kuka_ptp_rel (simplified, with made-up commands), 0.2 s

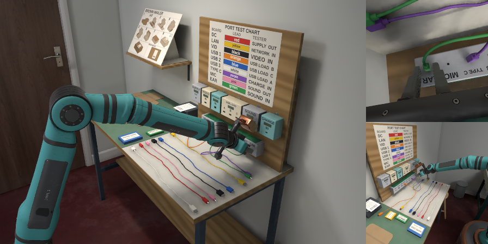R joints 19 17 98 43 15 -50, 935 -259 86, 80 -8 -59, 11 99 0, 23. Base. Camera -30 -951 781, 58 68 -44, 76 -65 -1

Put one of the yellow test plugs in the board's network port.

PTP_REL {A1 0.25, A2 -1.57, A3 1.26, A4 -0.24, A5 0.37, A6 0.14}
